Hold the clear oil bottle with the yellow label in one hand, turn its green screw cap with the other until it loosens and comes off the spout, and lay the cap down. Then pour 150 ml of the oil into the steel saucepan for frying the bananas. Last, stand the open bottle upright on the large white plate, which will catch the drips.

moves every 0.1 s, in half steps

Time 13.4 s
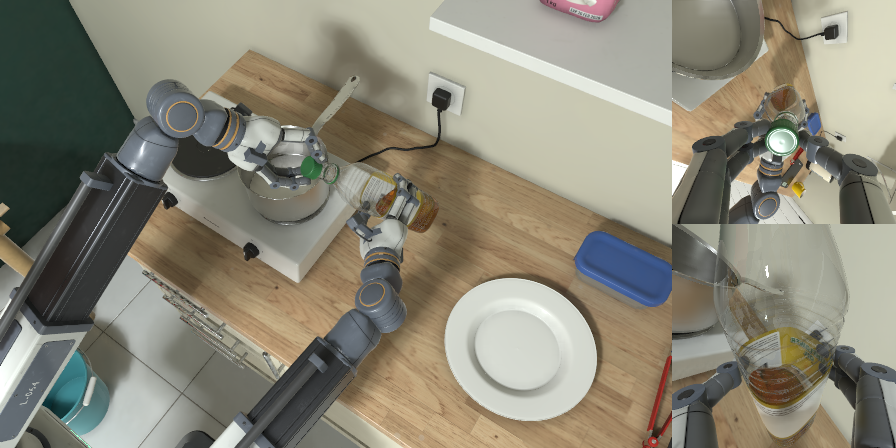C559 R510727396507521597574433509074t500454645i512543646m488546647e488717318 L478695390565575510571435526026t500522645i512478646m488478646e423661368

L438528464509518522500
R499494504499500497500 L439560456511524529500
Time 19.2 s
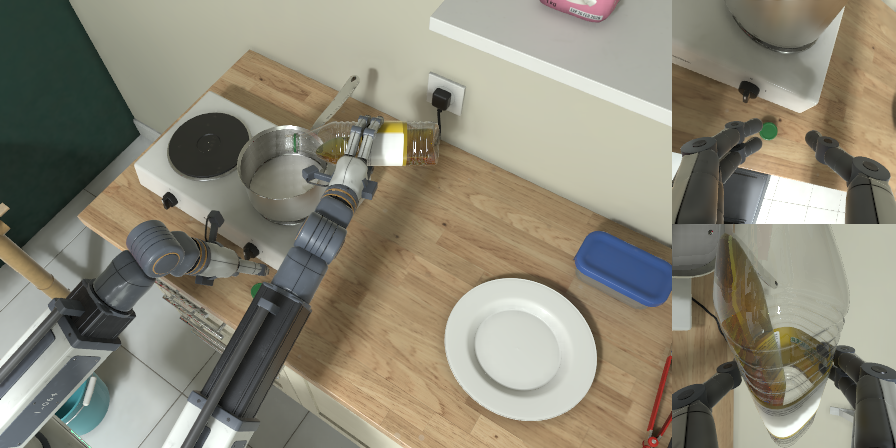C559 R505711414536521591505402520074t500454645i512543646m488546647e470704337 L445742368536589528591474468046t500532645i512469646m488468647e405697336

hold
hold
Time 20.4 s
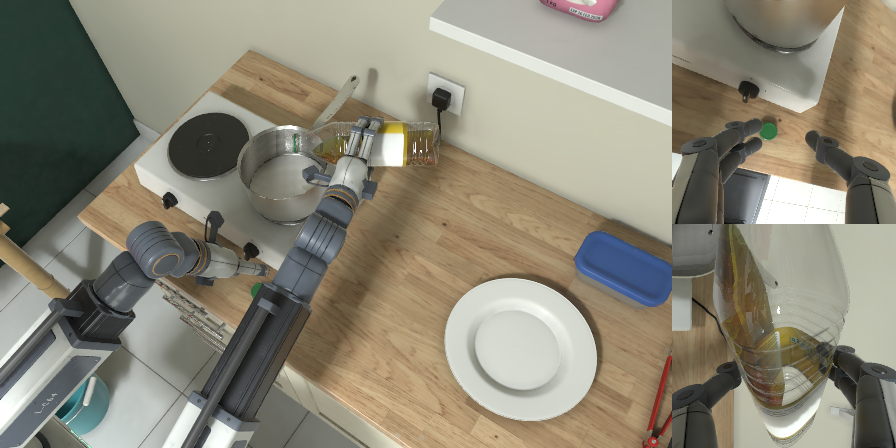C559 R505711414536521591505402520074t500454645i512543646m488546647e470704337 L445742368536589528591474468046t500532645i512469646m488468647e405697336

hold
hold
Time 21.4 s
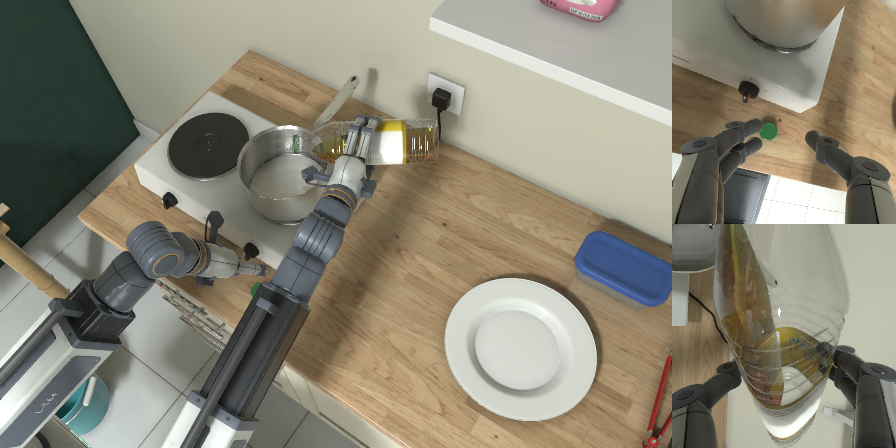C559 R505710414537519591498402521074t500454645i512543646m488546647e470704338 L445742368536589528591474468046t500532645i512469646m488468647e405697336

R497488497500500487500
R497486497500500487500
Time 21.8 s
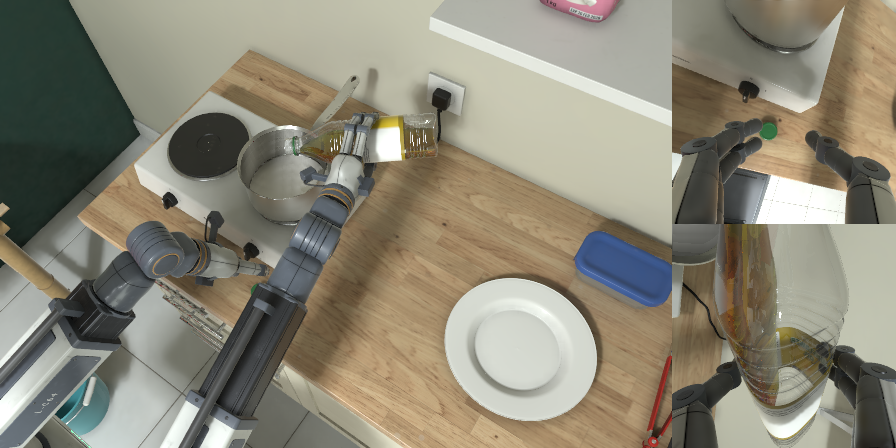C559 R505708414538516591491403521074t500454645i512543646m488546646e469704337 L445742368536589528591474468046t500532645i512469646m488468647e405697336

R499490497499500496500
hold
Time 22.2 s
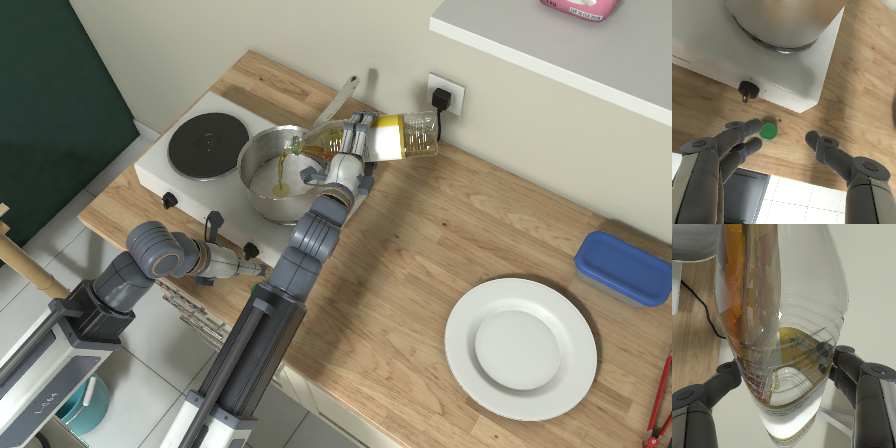C559 R505708414538516591489403522074t500454645i512543646m488546646e469704338 L445742368536589528591474468046t500532645i512469646m488468647e405697336

hold
hold
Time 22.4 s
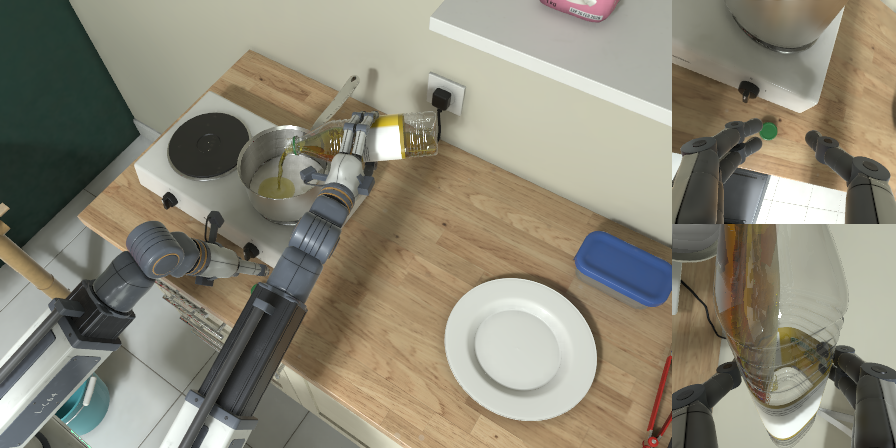C559 R505708414538516591489403521074t500454645i512543646m488546646e469704338 L445742368536589528591474468046t500532645i512469646m488468647e405697336

hold
hold
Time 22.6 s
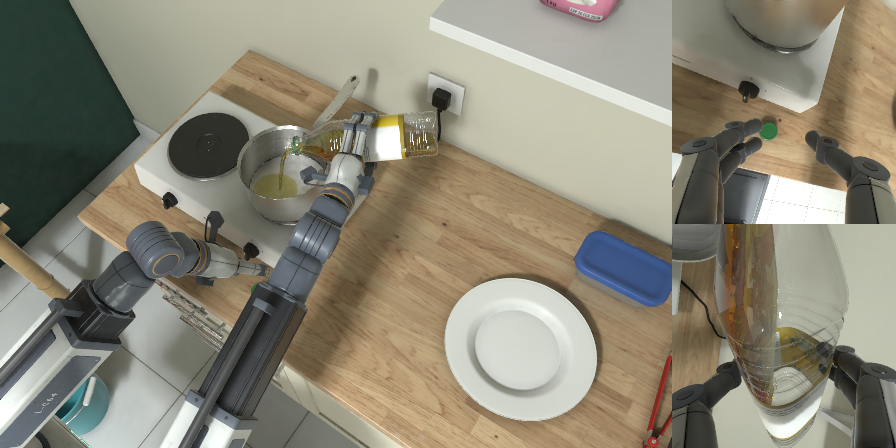C559 R505708414538516591489403521074t500454645i512543646m488546646e469704338 L445742368536589528591474468046t500532645i512469646m488468647e405697336

hold
hold
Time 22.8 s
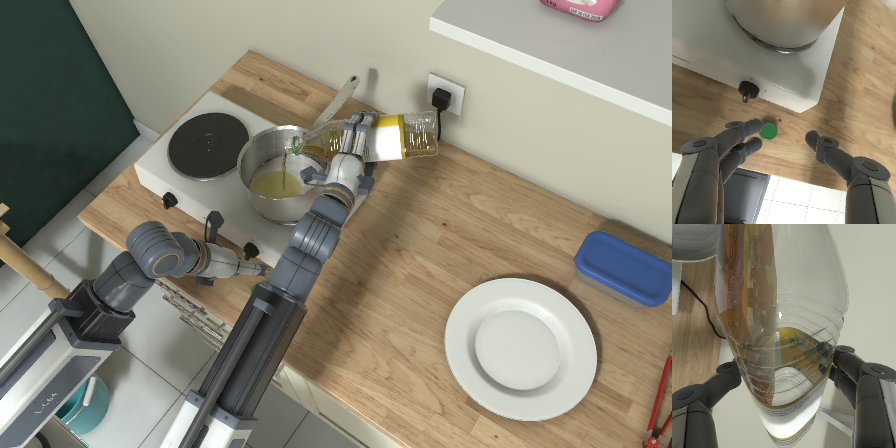C559 R505708414538516591490403521074t500454645i512543646m488546646e469704338 L445742368536589528591474468046t500532645i512469646m488468647e405697336

hold
hold
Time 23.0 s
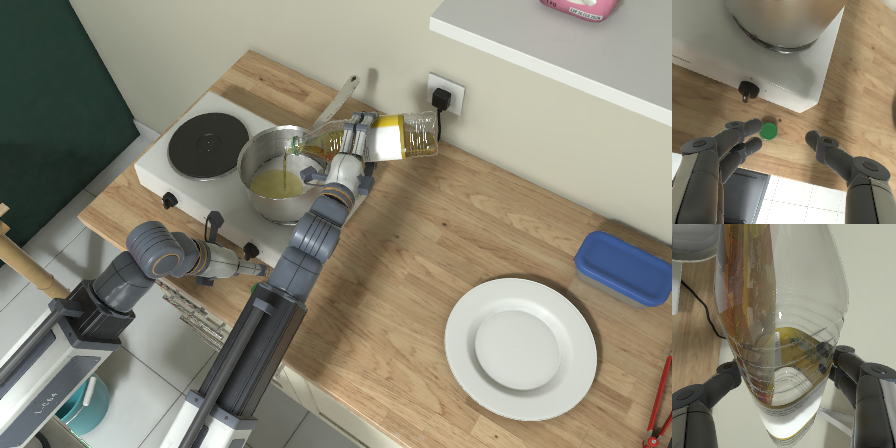C559 R505708414538516591490403521074t500454645i512543646m488546646e469704338 L445742368536589528591474468046t500532645i512469646m488468647e405697336

hold
hold
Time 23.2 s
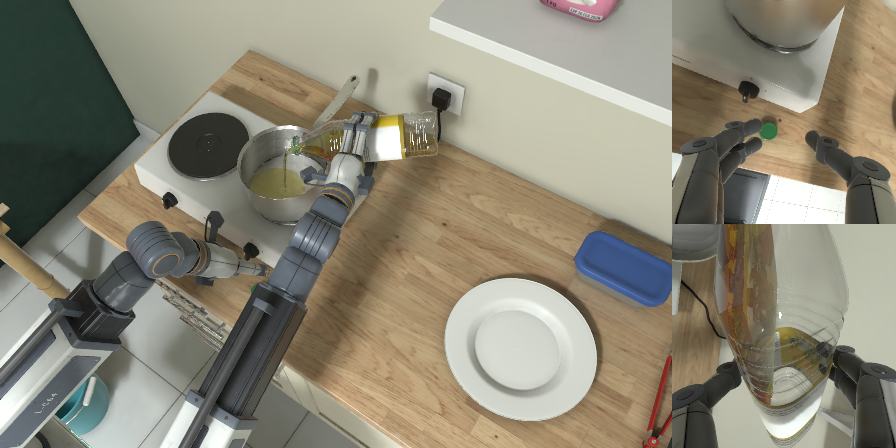C559 R505708414538516591490403521074t500454645i512543646m488546646e469704338 L445742368536589528591474468046t500532645i512469646m488468647e405697336

hold
hold
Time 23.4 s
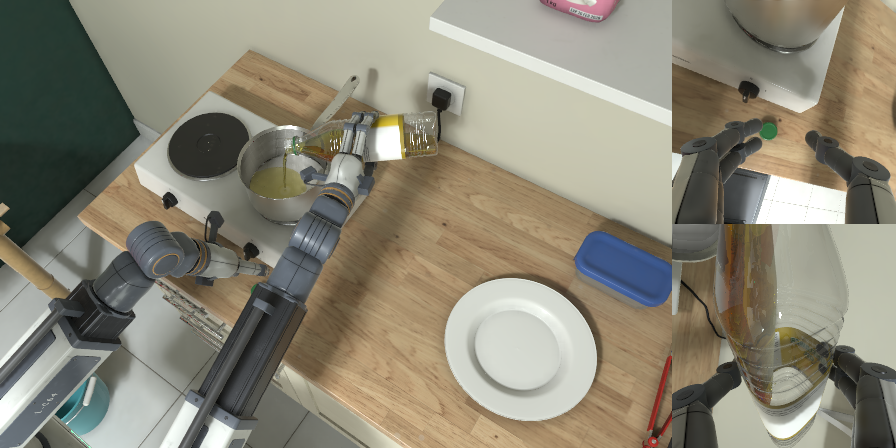C559 R505708414538516591490403521074t500454645i512543646m488546646e469704338 L445742368536589528591474468046t500532645i512469646m488468647e405697336

hold
hold
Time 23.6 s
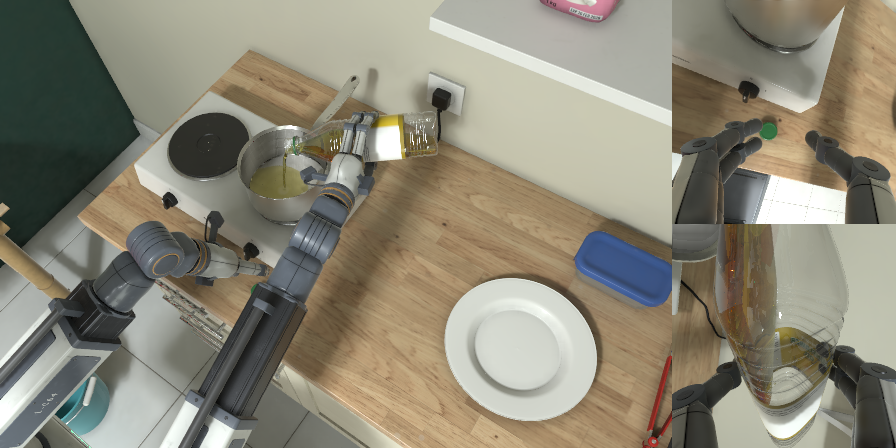C559 R505708414538516591490403521074t500454645i512543646m488546646e469704338 L445742368536589528591474468046t500532645i512469646m488468647e405697336

hold
R497490497499500496500
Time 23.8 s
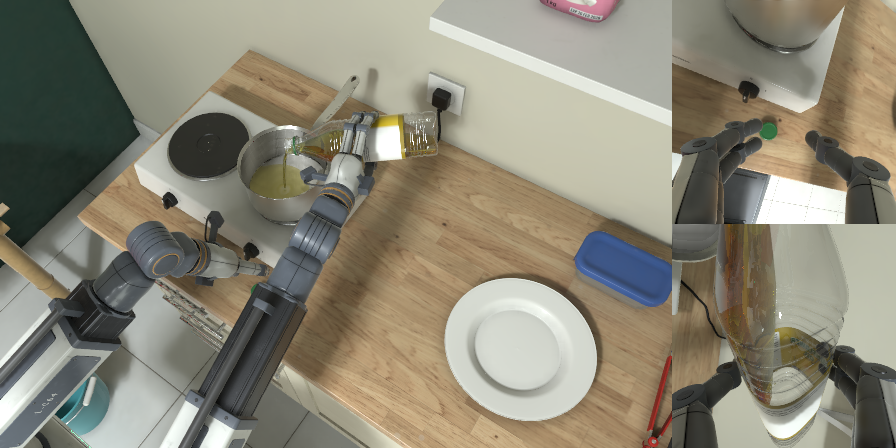C559 R505708414538516591489403522074t500454645i512543646m488546646e469704338 L445742368536589528591474468046t500532645i512469646m488468647e405697336

R496484499501500492500
R496486499500500494500
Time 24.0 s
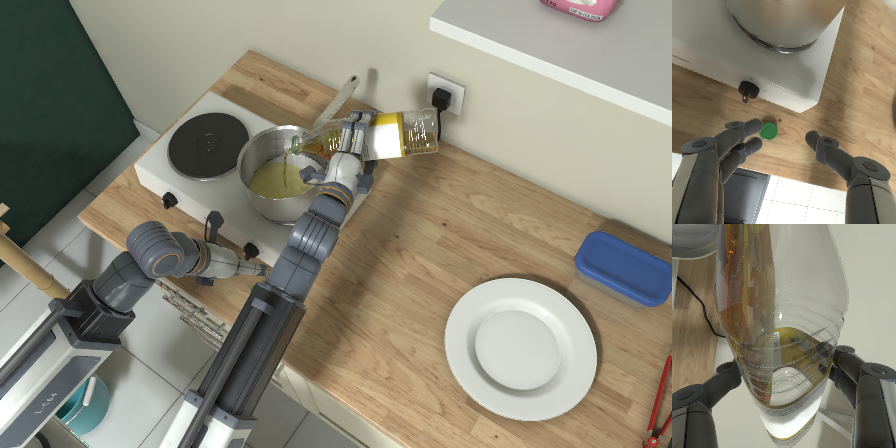C559 R505706414539515591486403521074t500454645i512543646m488546646e468704338 L445742368536589528591474468046t500532645i512469646m488468647e405697336

hold
hold
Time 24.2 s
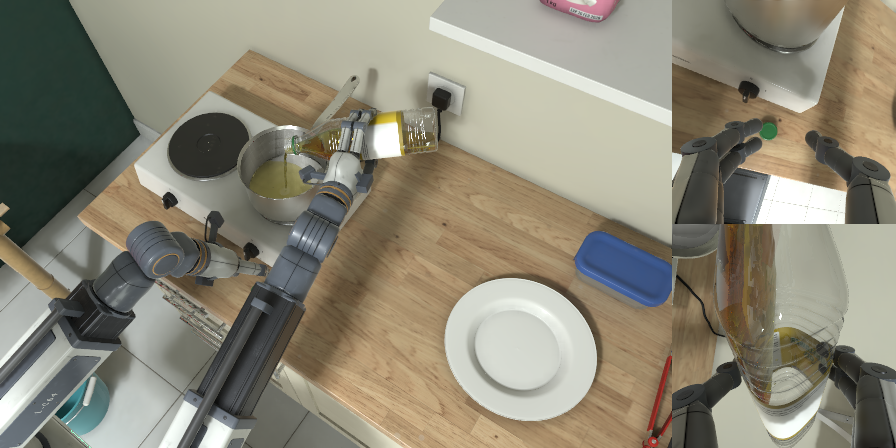C559 R505706414539515591486403522074t500454645i512543646m488546646e468703338 L445742368536589528591474468046t500532645i512469646m488468647e405697336

hold
hold
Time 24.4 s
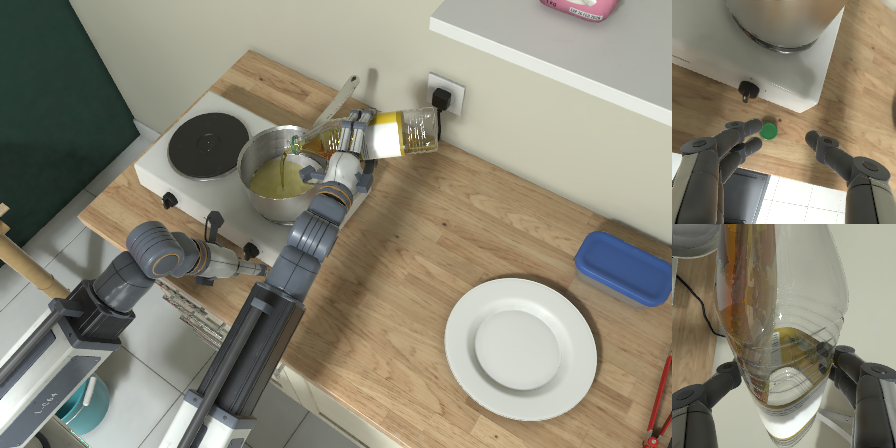C559 R504706414539515591486403522074t500454645i512543646m488546646e468703338 L445742368536589528591474468046t500532645i512469646m488468647e405697336

hold
hold
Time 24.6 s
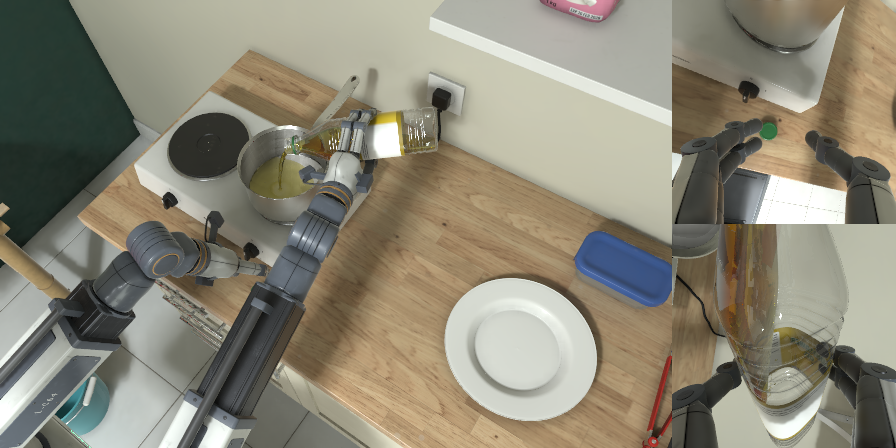C559 R504706414539515591486403522074t500454645i512543646m488546646e468703338 L445742368536589528591474468046t500532645i512469646m488468647e405697336

hold
hold
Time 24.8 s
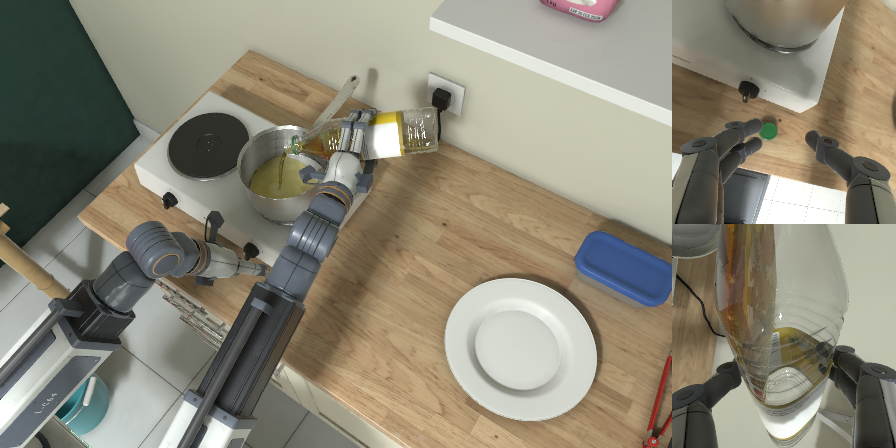C559 R504706414539515591486403522074t500454645i512543646m488546646e468703338 L445742368536589528591474468046t500532645i512469646m488468647e405697336

R499494497501500498500
R499492497
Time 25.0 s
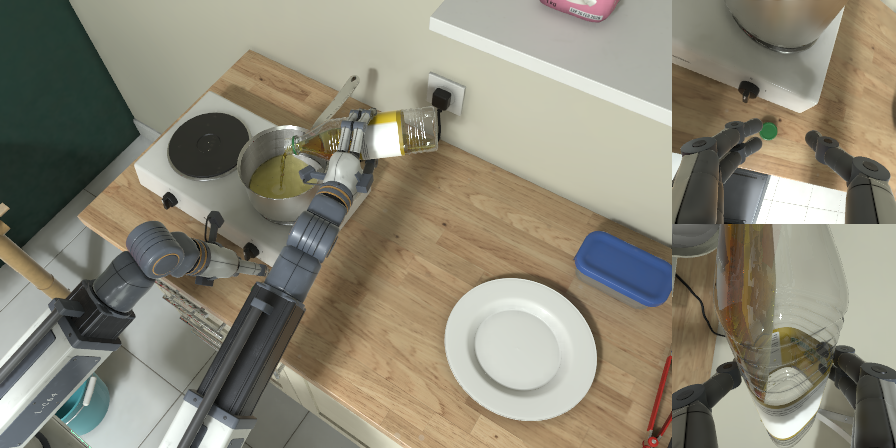C559 R505706414539514591485404522074t500454645i512543646m488546646e468703338 L445742368536589528591474468046t500532645i512469646m488468647e405697336

hold
hold
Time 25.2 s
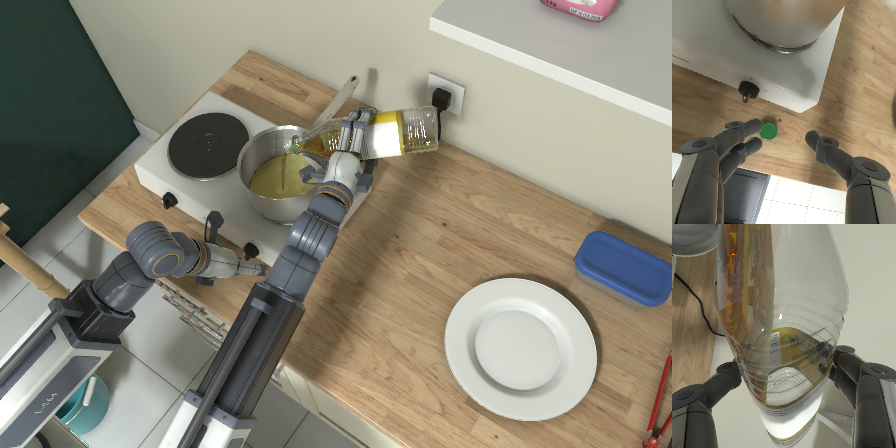C559 R505706414539514591485404522074t500454645i512543646m488546646e468703338 L445742368536589528591474468046t500532645i512469646m488468647e405697336

hold
hold
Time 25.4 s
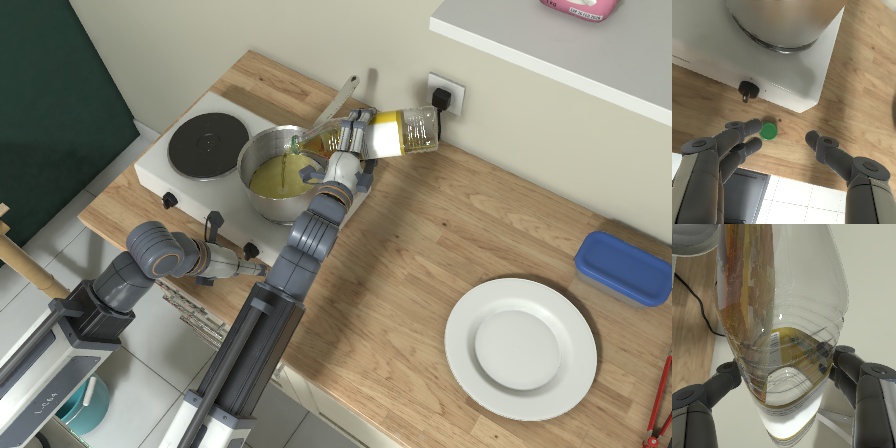C559 R505705414539514591485404522074t500454645i512543646m488546646e468703338 L445742368536589528591474468046t500532645i512469646m488468647e405697336

hold
hold
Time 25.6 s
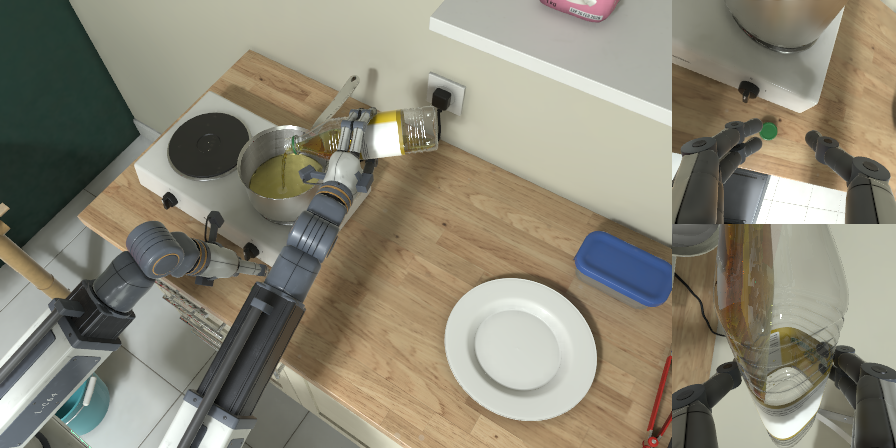C559 R505705414539514591485404522074t500454645i512543646m488546646e468703338 L445742368536589528591474468046t500532645i512469646m488468647e405697336

hold
hold
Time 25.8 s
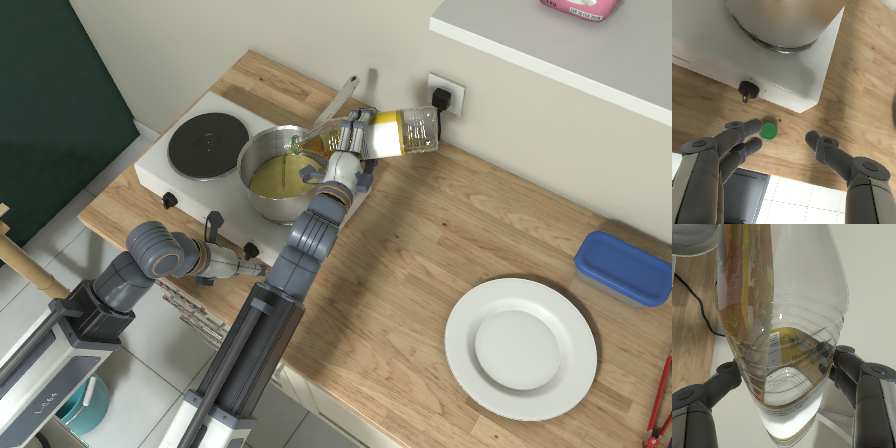C559 R505705414539514591485404522074t500454645i512543646m488546646e468703338 L445742368536589528591474468046t500532645i512469646m488468647e405697336

hold
hold
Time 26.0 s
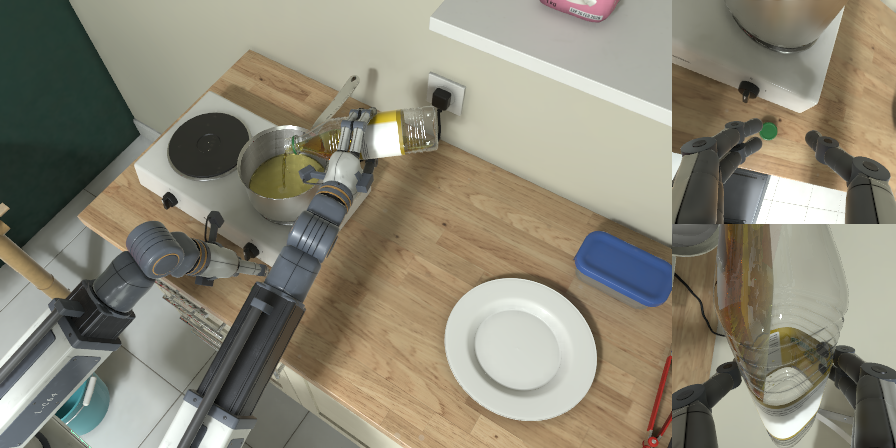C559 R505705414539514591485404522074t500454645i512543646m488546646e468703338 L445742368536589528591474468046t500532645i512469646m488468647e405697336

hold
hold
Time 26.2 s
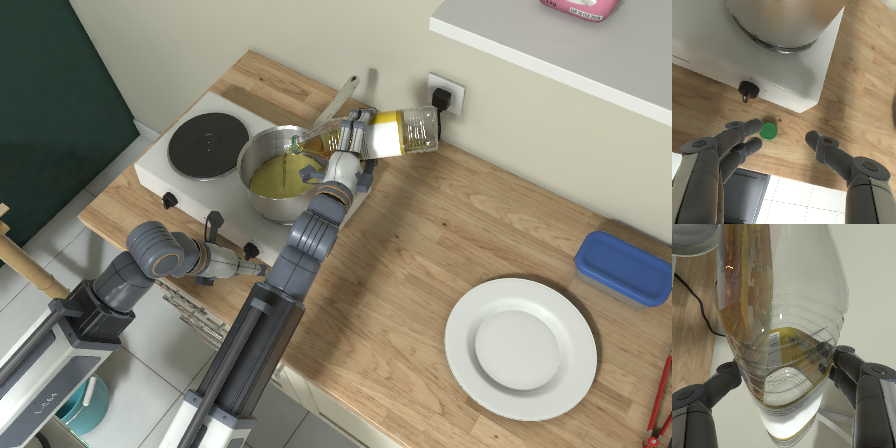C559 R505705414539514591485404522074t500454645i512543646m488546646e468703338 L445742368536589528591474468046t500532645i512469646m488468647e405697336

hold
hold
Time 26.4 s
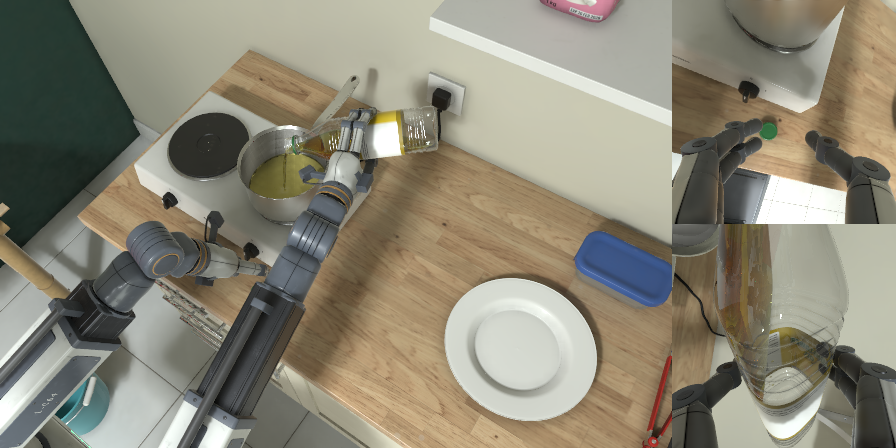C559 R505705414539514591485404522074t500454645i512543646m488546646e468703338 L445742368536589528591474468046t500532645i512469646m488468647e405697336

hold
hold
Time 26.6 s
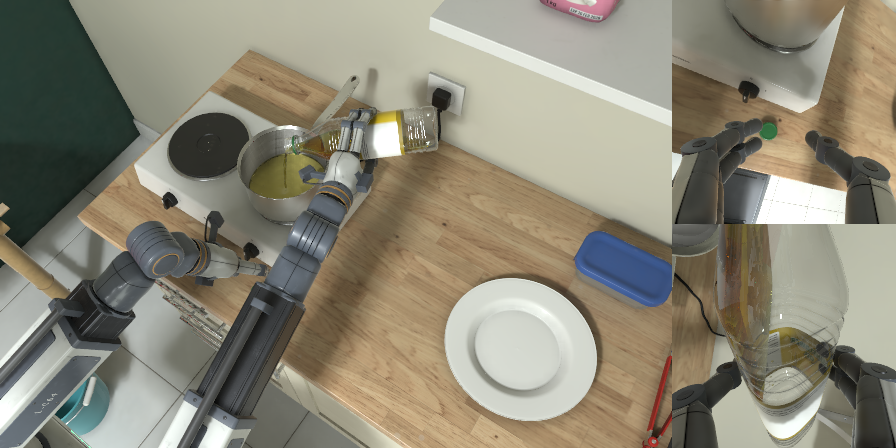C559 R505705414539514591485404522074t500454645i512543646m488546646e468703338 L445742368536589528591474468046t500532645i512469646m488468647e405697336

hold
hold
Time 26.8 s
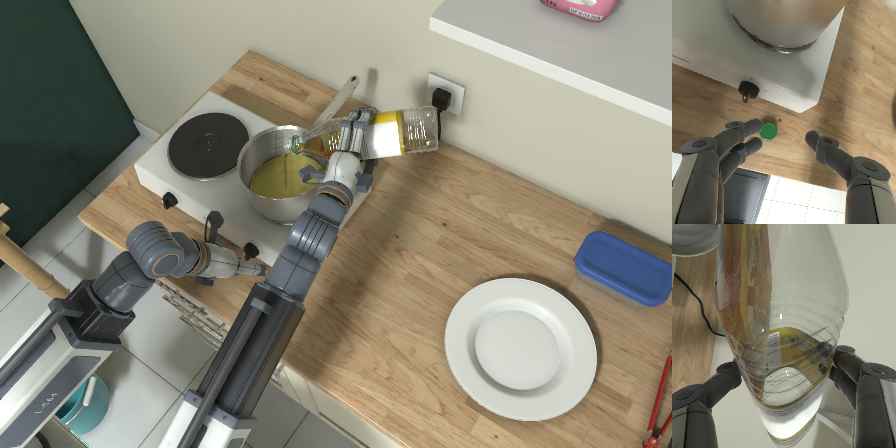C559 R505705414539514591485404522074t500454645i512543646m488546646e468703338 L445742368536589528591474468046t500532645i512469646m488468647e405697336

hold
hold
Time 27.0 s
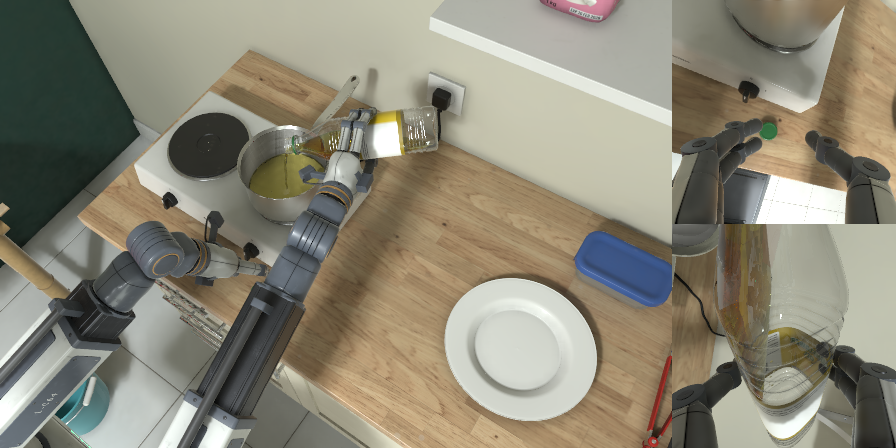C559 R505705414539514591485404522074t500454645i512543646m488546646e468703338 L445742368536589528591474468046t500532645i512469646m488468647e405697336

hold
R498498499499500502500
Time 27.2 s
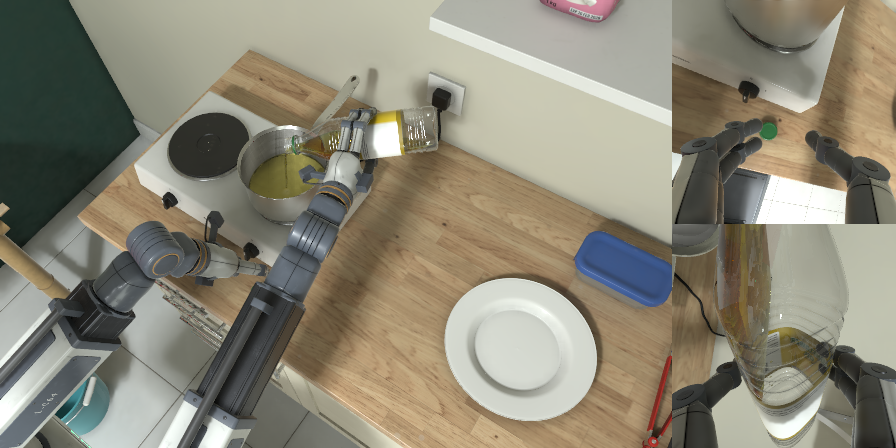C559 R505706414539514591485404522074t500454645i512543646m488546646e468703338 L445742368536589528591474468046t500532645i512469646m488468647e405697336

R499506497501500515500
R499516497502500530500
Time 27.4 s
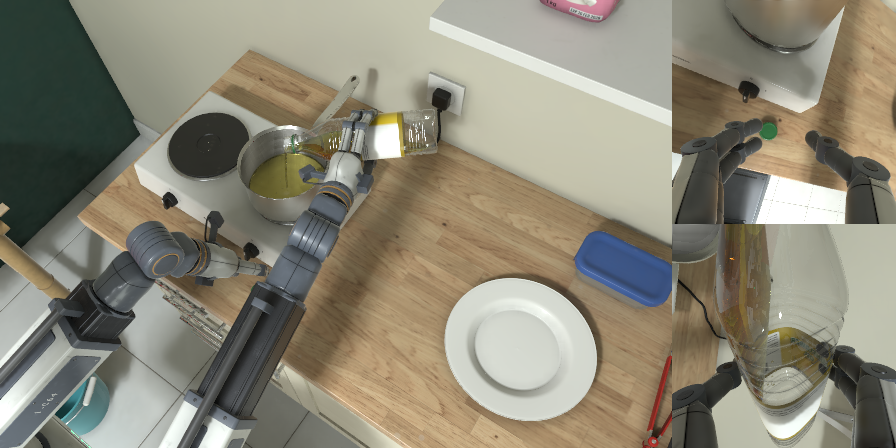C559 R504707414538517591492403521074t500454645i512543646m488546646e468703338 L445742368536589528591474468046t500532645i512469646m488468647e405697336

R501526496502500543500
R503530497501500551500
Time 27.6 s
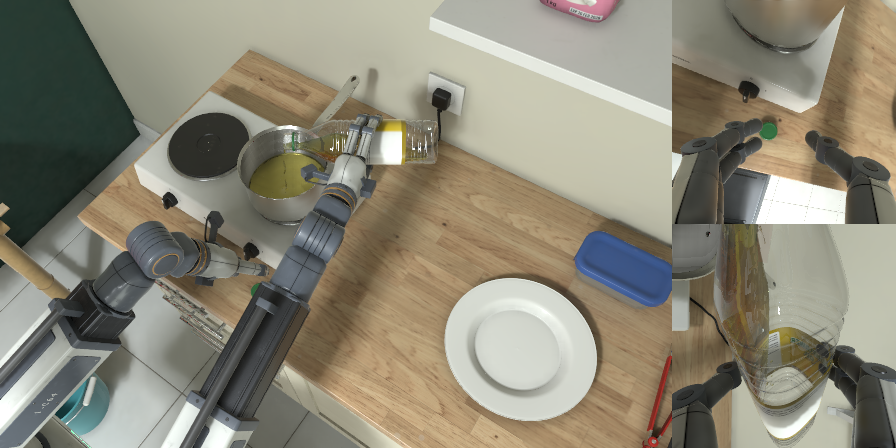C559 R505711414535522591509402520074t500454645i512543646m488546646e470703338 L445742368536589528591474468046t500532645i512469646m488468647e405697336

R507528498502500556500
R513524494502500556500
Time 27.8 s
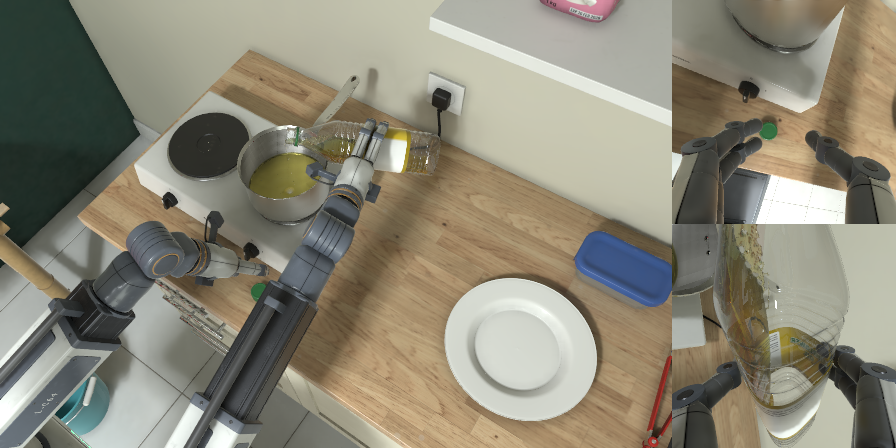C559 R506714414529528591529406519074t500454645i512543646m488546646e473703338 L445742368536589528591474468046t500532645i512469646m488468647e405697336

R531516477503504554500
R553510457501506551500
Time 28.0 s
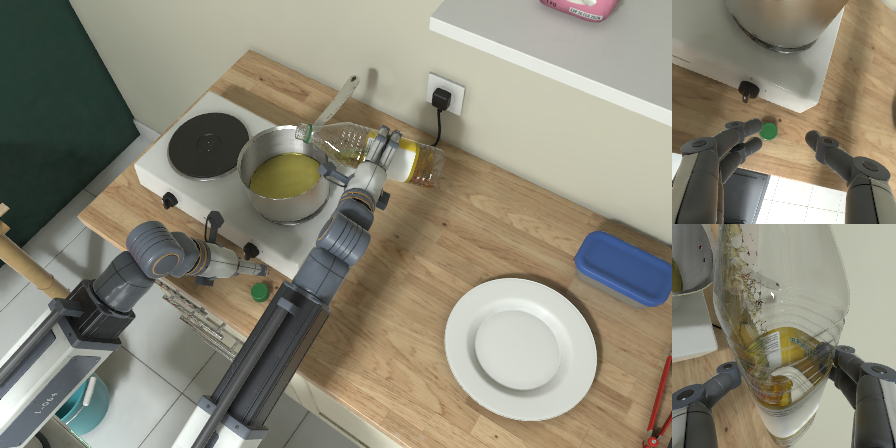C559 R510716411525533591548414518074t500454645i512543646m488546646e478703336 L445742368536589528591474468046t500532645i512469646m488468647e405697336

R575502435499510546500
R587496420499512540500
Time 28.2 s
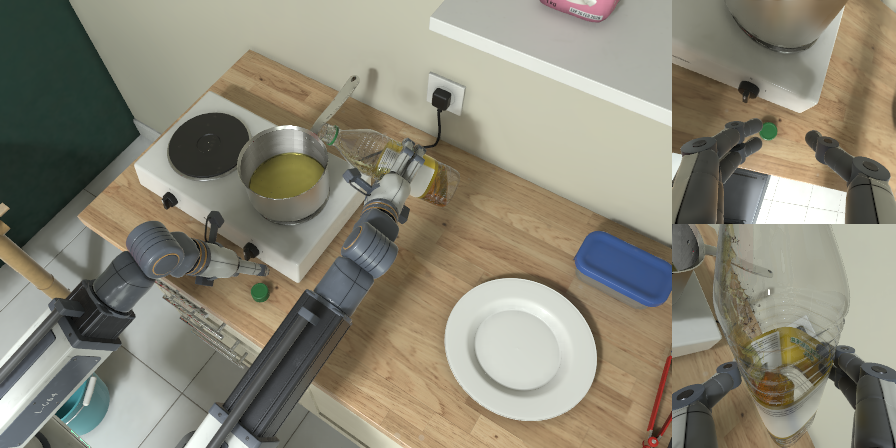C559 R518717404523537590562423516074t500454645i512543646m488546646e486701332 L445742368536589528591474468046t500532645i512469646m488468647e405697336

R589494412500512536500
R588496410500512536500
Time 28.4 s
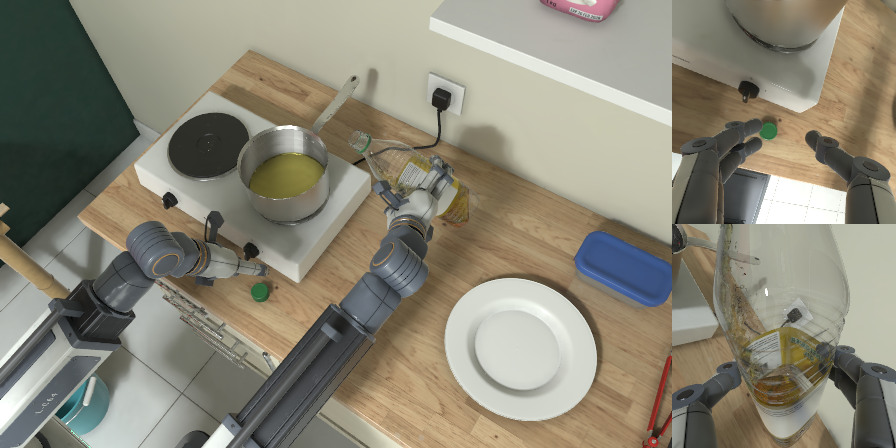C559 R528717394521540589573432513074t500454645i512543646m488546646e495699325 L445742368536589528591474468046t500532645i512469646m488468647e405697336

R584496409502512537500
R581496405505512535500
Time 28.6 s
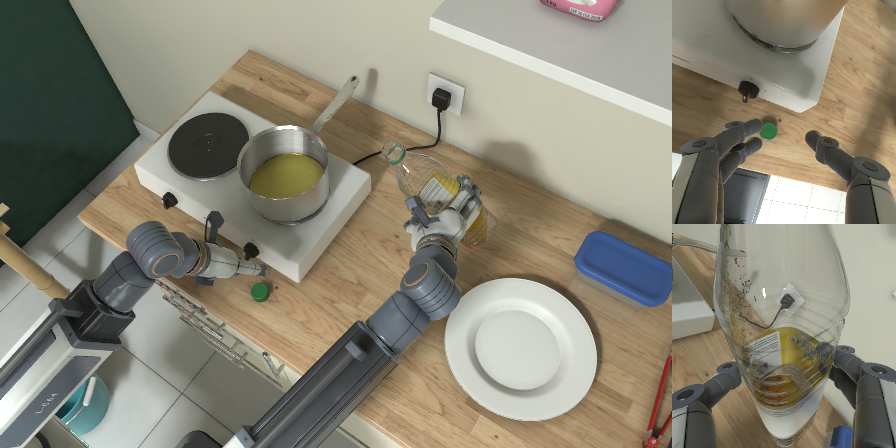C559 R537717384519541589582443509074t500454645i512543646m488546646e504698317 L445742368536589528591474468046t500532645i512469646m488468647e405697336

R578494402507512536500
R575496399508512537500
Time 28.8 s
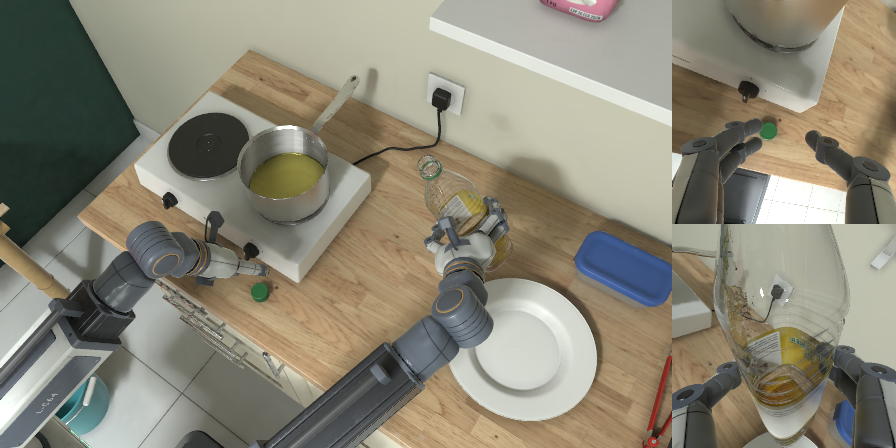C559 R545716374518542589589455503074t500454645i512543646m488546646e512698308 L445742368536589528591474468046t500532645i512469646m488468647e405697336

R572496396510514537500 L498496499
R570496395511514536500
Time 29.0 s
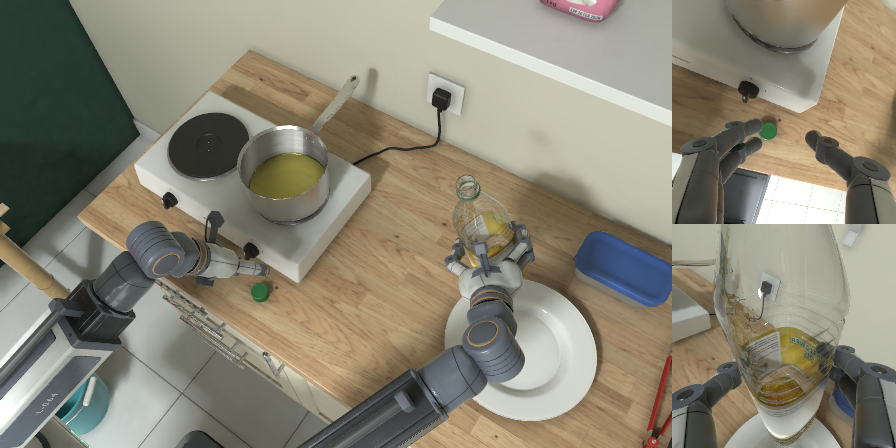C559 R553716362517540590595468497074t500454645i512543646m488546646e520698299 L445742368536589528591474468046t500532645i512469646m488468647e405697336

R564496393513514536500
R560502394515514535500
